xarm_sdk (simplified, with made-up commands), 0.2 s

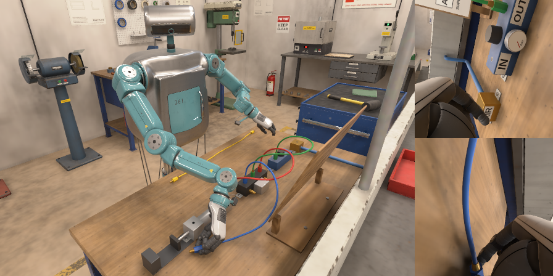R 580 -376 16, -35 -58 -73, 85 -53 2, 2, tips 13 34 124, 19 58 125, 7 44 65. L 379 356 84, 3 58 -81, -100 -1 -4, 18, tips 15 -24 124, 15 -71 125, 6 -43 74. Base. Camera 977 -753 653, -62 65 -44, 73 68 -2
right.set_servo_cartesian([579.7, -375.9, 16.3, 178.5, 42.7, 57.1])
right.set_gripper_position(19)
right.move_thumb(13.2, 33.9, 123.6)
right.move_index(19.1, 58.4, 125.3)
right.move_middle(6.7, 43.8, 65.0)
left.set_servo_cartesian([378.5, 355.5, 84.0, -177.3, 35.5, -88.1])
left.set_gripper_position(160)
left.move_thumb(15.1, -23.9, 124.0)
left.move_index(15.3, -70.6, 125.4)
left.move_middle(5.8, -43.2, 73.6)
base.move(0.0, 0.0, 0.0)

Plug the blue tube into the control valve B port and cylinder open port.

right.set_servo_cartesian([578.7, -376.8, 28.5, 179.0, 35.2, 57.5])
right.set_gripper_position(0)
right.move_thumb(17.2, 49.0, 118.1)
right.move_index(18.4, 42.5, 118.8)
right.move_middle(6.7, 43.8, 63.7)
left.set_servo_cartesian([378.6, 355.4, 84.1, -177.4, 35.5, -88.1])
left.set_gripper_position(156)
left.move_thumb(15.2, -23.8, 124.0)
left.move_index(15.2, -70.9, 125.1)
left.move_middle(5.7, -43.5, 74.0)
base.move(0.0, -0.1, 0.0)
